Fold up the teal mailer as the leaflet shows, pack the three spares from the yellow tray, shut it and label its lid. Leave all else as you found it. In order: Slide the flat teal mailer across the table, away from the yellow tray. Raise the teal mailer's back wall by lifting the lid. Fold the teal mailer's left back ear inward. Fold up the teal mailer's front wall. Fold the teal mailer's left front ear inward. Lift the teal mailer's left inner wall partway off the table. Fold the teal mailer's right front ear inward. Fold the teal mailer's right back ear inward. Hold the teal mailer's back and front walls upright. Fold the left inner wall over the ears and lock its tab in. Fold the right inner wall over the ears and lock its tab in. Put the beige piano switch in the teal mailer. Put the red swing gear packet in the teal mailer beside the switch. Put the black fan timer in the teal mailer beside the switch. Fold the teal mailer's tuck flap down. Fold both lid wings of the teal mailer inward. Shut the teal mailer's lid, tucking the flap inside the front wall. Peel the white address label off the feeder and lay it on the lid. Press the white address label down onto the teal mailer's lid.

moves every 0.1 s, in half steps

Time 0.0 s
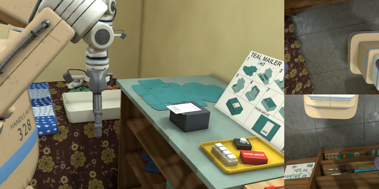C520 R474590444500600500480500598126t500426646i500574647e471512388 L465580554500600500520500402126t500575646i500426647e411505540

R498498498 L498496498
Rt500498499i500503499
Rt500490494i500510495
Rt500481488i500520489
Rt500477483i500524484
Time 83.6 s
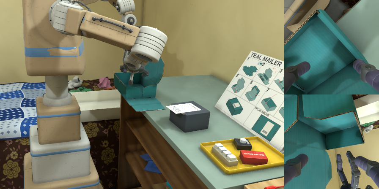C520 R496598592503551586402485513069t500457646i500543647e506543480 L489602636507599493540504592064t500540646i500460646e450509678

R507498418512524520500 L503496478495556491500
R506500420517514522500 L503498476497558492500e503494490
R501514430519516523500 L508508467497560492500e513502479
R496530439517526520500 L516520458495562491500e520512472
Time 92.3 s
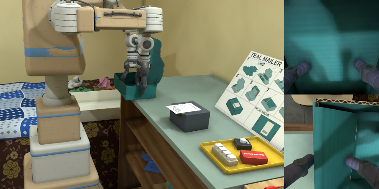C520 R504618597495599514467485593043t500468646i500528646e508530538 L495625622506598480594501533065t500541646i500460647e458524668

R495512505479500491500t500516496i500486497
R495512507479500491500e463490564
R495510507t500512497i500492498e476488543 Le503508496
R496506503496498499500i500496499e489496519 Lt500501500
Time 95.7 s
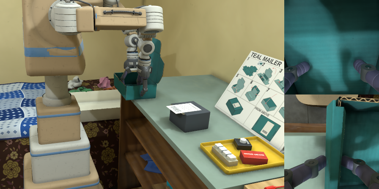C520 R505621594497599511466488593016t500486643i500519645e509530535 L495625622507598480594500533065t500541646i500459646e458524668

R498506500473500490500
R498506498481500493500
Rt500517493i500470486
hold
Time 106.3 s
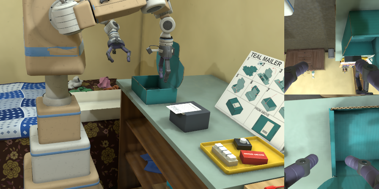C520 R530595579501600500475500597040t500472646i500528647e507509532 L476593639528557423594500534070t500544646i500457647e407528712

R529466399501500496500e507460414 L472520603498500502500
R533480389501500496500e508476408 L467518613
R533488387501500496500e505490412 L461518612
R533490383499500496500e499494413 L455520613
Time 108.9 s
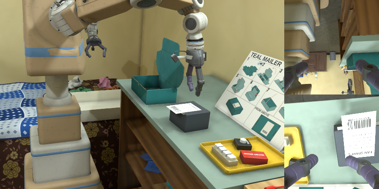C520 R553586509510599500475503597040t500472646i500528647e502503480 L437604701528557423594500534070t500544646i500457647e390531714

L502498498 B525489499
B532486499
R503500496 B535484499
B536483498
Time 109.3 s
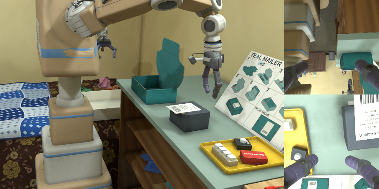C520 R569586508510600500476502597040t500472646i500528647e516503479 L454604700527557423594500534070t500544646i500457647e405531713

B533485498
B527488499
B517492499
hold
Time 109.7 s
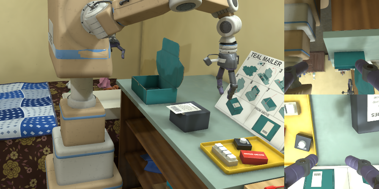C520 R580586506510600500476502597040t500472646i500528647e528503477 L465604698527557423594500533070t500544646i500457647e418531712

hold
hold
hold
hold
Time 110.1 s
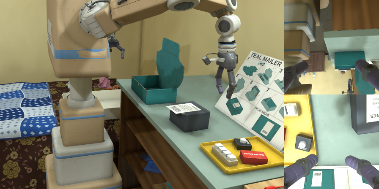C520 R579586506510599500476502597040t500472646i500528647e528503477 L465604699527557423594500533070t500544646i500457647e418531712

hold
hold
hold
hold
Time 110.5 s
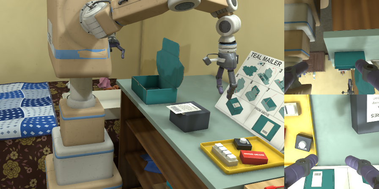C520 R579586506510599500476502597040t500472646i500528647e528503477 L465604699527557423594500533070t500544646i500457647e418531712

hold
R500532468500526500500t500496500i500504500
R500564437500554498500
R499572427500564498500t500497500i500503500
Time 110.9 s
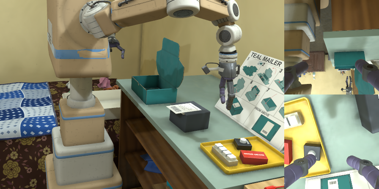C520 R579595498510599497501502600046t500468646i500531647e528507474 L465604699527557423594500533070t500544646i500457647e418531712

R498560435500564498500
R498548441499566496500
R495536445497566496500
R491526444497564496500
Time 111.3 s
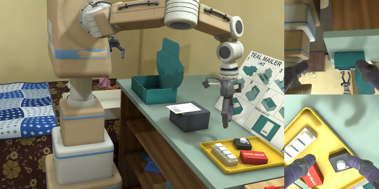C520 R579605486509599491548503588047t500468646i500531647e528515469 L465604699527557423594500533070t500544646i500457647e418531712

R487518442497564494500
R486510438497564494500
R484502437497564494500
R484496437495564491500
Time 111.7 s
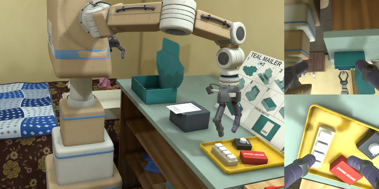C520 R576607472508598485583502555047t500468646i500531647e525519464 L465604698527557423594500533070t500544646i500457647e418531712

R487492442495560491500
R491494461497538496500
hold
hold
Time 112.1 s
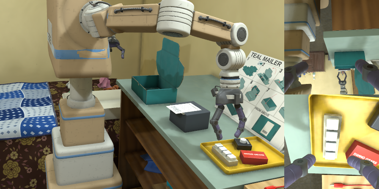C520 R574607466507598481594500535047t500468646i500531647e523520461 L465604698527557423594500533070t500544646i500457647e418531712

hold
hold
R498528498500502500500
R498558498500506500500
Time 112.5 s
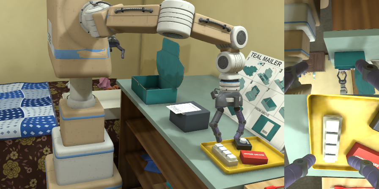C520 R574611466507598481594500534047t500468646i500531647e524521462 L465604699527557423594500533070t500544646i500457647e418531712

R498566498
R500556500
R498542500
R498530498
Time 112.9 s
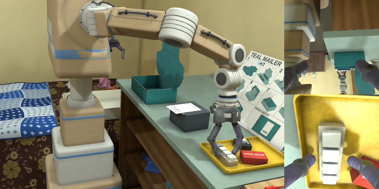C520 R574623466506598480595501533047t500468646i500531647e526527464 L465604698527557423594500533070t500544646i500457647e418531712

R498514500
R498502500
hold
hold
Rt500505500i500495500
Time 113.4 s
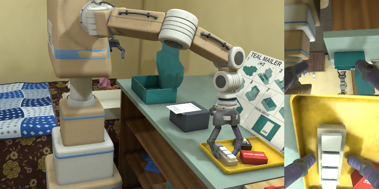C520 R574624466507598481594500533046t500468646i500531647e526528464 L465604698527557423594500533070t500544646i500457647e418531712

hold
Rt500505500i500495500
Rt500505500i500495500
Rt500505500i500495500
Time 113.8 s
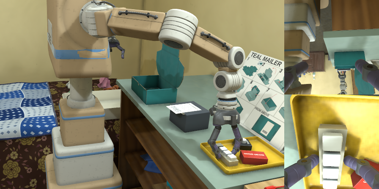C520 R574624466507598481594500533035t500474646i500526647e526528464 L465604698527557423594500533070t500544646i500457647e418531712

Rt500505500i500495500
Rt500501500i500499500
Rt500504499i500493498
Rt500508497i500486495
Rt500511496i500483494
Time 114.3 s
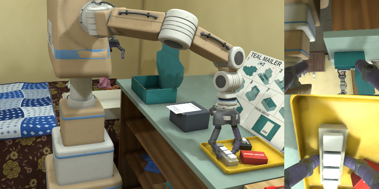C520 R574624466507598481594500533029t500477646i500523646e526528464 L465604698527557423594500533070t500544646i500457647e418531712

R498492500
R498482500t500511497i500484495
R498468500
R496454497
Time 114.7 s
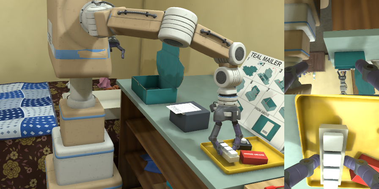C520 R575619466507598481594500533029t500477646i500523646e526526463 L465604698527557423594500533070t500544646i500457647e418531712

R498444498
R498440500
R498452500
R498476500
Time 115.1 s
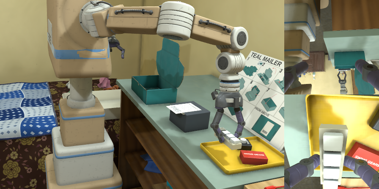C520 R574609466507598481594500533029t500477646i500523646e524522461 L465604698527557423594500533070t500544646i500457647e418531712

hold
hold
hold
R504482545502486500500
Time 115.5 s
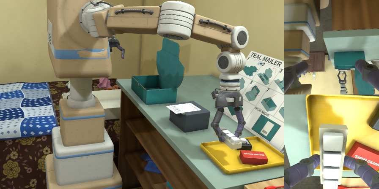C520 R574609467507598481594500534029t500477646i500523646e524522461 L465604698527557423594500533070t500544646i500457647e418531712

R510466592504470501500
R501462613504464501500e523472539
R487464613504464501500e517466537
R474466609504464499500e514466534
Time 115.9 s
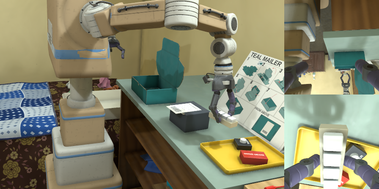C520 R575601491511598486582499558029t500477646i500523646e528516468 L465604699527557423594500533070t500544646i500457647e418531712

R462470606504466501500e512466534
R452474605504466501500e513468538
R446478604504466501500e513470542
R442482601504468501500e512464550
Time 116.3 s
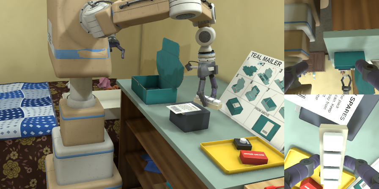C520 R565596514515598491564497576029t500477646i500523646e530509476 L465604699527557423594500533070t500544646i500457647e418531712

R436482601504468501500e513466558
R433484598502468498500e514474562
R431488596502468500500e513480568
R429492598502468500500e512482578
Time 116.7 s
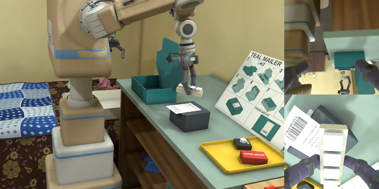C520 R551594536518598495544496590029t500477646i500523646e533503489 L465604699527557423594500533070t500544646i500457647e418531712

R431494596502468500500e509486584
R431496596502468500500e506488592
R429498596502468500500e499490599
R431500596500468498500
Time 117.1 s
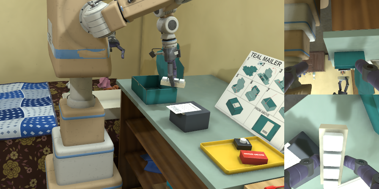C520 R536593558519598500522496598029t500477646i500523646e534499509 L465604699527557423594500533070t500544646i500457647e418531712

R434504600500466498500
R440506601500464500500
R446508602500464500500
R456512603498462498500e463512598
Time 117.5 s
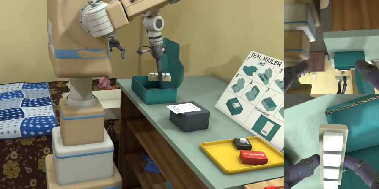C520 R524595581519598503495497600029t500477646i500523646e530501532 L465604699527557423594500533070t500544646i500457647e418531712

R467516611498460498500e455514597
R485518613498460498500e458528587
R498518605498462498500
R504512563500476498500
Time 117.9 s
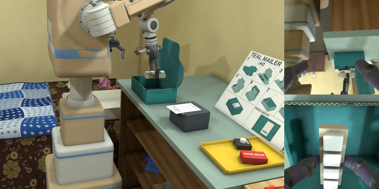C520 R521600604519598506468501595029t500477646i500523646e520506552 L465604699527557423594500533070t500544646i500457647e418531712

hold
hold
R501496494
hold
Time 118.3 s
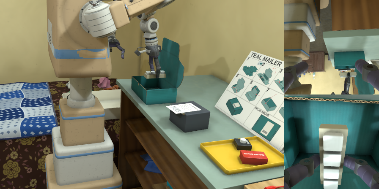C520 R521600605519598507466500594029t500477646i500523646e520506553 L465604699527557423594500533070t500544646i500457647e418531712

hold
R500526498
R501554496
R499566496
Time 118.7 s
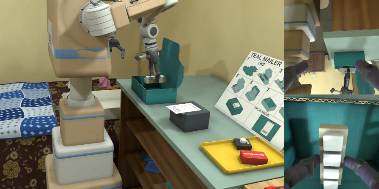C520 R522608605519598507466500594029t500477646i500523646e520511554 L465604699527557423594500533070t500544646i500457647e418531712

R498564498e506564513
R498560498
R499556496e505558507
R498540498e503546504
